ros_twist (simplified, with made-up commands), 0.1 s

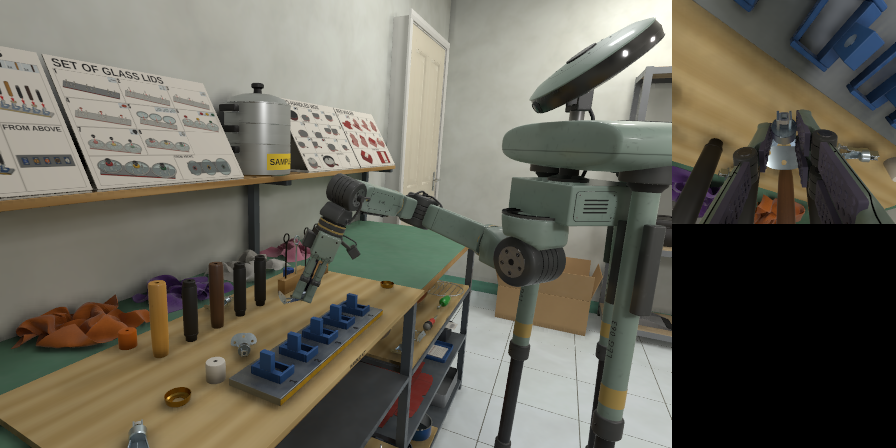R 715 -101 93, 37 -1 -93, 4 100 0, 22. Base. Camera 799 785 427, -17 -97 -19, -99 17 3

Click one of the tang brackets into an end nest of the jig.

twist: {linear: {x: 0.000, y: 0.000, z: 0.000}, angular: {x: 0.00, y: 0.00, z: 0.00}}
gripper: {position: 0.000}
cmd_vel: {linear: {x: 0.030, y: 0.130}, angular: {z: -0.22}}
